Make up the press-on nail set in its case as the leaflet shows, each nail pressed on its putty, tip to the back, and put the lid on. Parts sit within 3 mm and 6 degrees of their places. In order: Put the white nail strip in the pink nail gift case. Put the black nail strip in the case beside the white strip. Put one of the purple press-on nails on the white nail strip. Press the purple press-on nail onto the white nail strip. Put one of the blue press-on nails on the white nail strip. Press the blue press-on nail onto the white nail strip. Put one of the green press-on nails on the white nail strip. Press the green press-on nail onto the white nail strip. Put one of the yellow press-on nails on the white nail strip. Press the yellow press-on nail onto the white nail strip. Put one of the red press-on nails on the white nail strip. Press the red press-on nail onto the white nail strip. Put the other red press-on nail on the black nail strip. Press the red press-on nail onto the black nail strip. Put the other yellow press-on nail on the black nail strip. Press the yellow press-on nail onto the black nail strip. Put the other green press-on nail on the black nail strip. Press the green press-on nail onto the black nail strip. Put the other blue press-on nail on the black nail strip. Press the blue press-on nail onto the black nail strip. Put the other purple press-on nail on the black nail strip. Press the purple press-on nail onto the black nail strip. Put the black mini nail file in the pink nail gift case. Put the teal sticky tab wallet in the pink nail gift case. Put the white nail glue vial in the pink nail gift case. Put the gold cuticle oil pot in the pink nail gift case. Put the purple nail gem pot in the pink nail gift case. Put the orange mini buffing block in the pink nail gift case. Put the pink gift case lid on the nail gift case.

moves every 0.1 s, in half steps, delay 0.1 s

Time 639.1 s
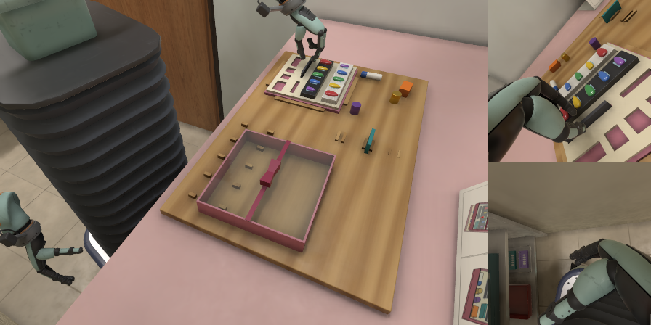C548 R398679326588547499457580458081t513490603i518589604m503590605e342575357 L540600429503600497408504539006t513474604i513447605m505464562e508501488

hold
hold
L501496496t500501500i500499500
L507494478t500502500i500498500
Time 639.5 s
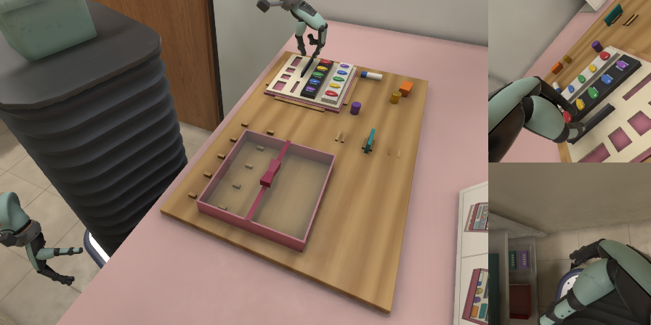C548 R398679326588547499457580458081t513490603i518589604m503590605e342575357 L540599429503600497408504539006t513474604i513447605m505464562e508500487

L514492454
L524492427502500501500
L533494404i500499500e529574473
L536496391500502502500e537582455
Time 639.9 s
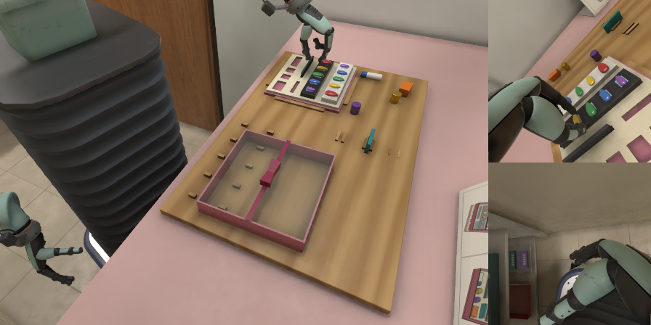C548 R398679326588547499457580458081t513490603i518589604m503590605e342575357 L545598414502600498408503539009t512476604i513446605m505464562e512512484

L537496387e537584440
L537496385500500502500e539580427
L537496385e536572416
L537496385502500500500
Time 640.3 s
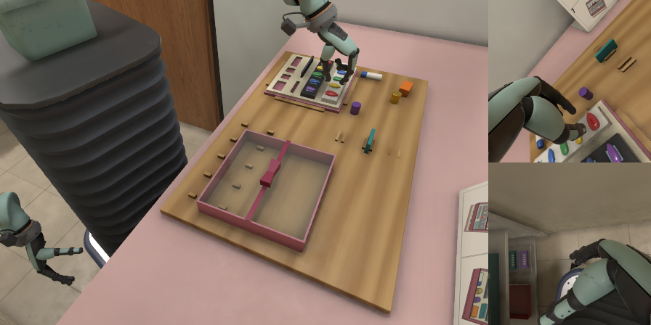C548 R398679326588547499457580458081t513490603i518589604m503590605e342575357 L554598389500600499408500540009t513476604i513445605m505464562e520529469

L538494389
L534498398500502500500
L529500413
L521504440500500498500
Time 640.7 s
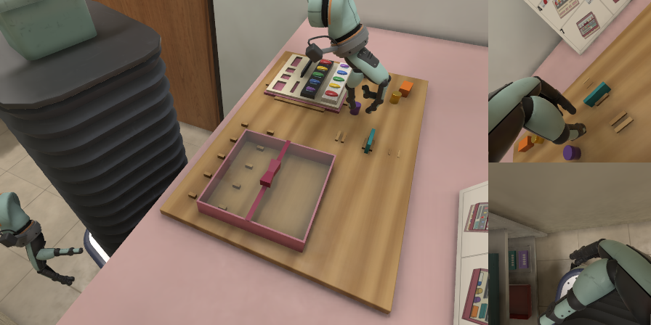C548 R398679326588547499457580458081t513490603i518589604m503590605e342575356 L560598369499600500409499541009t513476604i513445605m505464562e525539448

L514508462
L506506482
hold
hold
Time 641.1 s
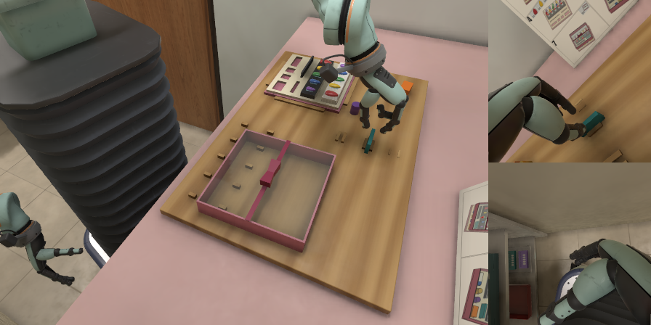C548 R398679326588547499457580458081t513490603i518589604m503590605e342575356 L563600361500600500409500541009t513476604i513445605m505464562e525541442

hold
hold
hold
L499496502
L499496504
